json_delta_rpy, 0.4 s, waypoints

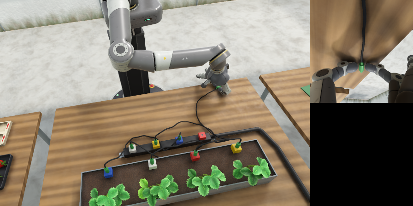R 478 370 826, -13 29 -95, -96 -26 5, 18, tips 0 -22 157, 30 124 157, 0 20 160, -30 123 159. Base. Camera 1091 -137 1621, -61 15 -78, 30 95 -5

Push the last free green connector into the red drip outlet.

{"arm": {"position": {"x": -0.6, "y": -0.4, "z": -1.9}, "rotation": {"roll": -0.1, "pitch": 0.1, "yaw": 0.1}, "grip": 0.06, "thumb": {"thumb_x": 0.0, "thumb_y": 4.1, "thumb_z": -0.1}, "index": {"index_x": 0.0, "index_y": 0.2, "index_z": -0.2}, "middle": {"middle_x": 0.0, "middle_y": -5.6, "middle_z": 0.1}, "ring": {"ring_x": 0.0, "ring_y": 2.8, "ring_z": -2.7}}, "base": {"forward": -0.2, "left": 0.0, "turn_left": 0.0}}
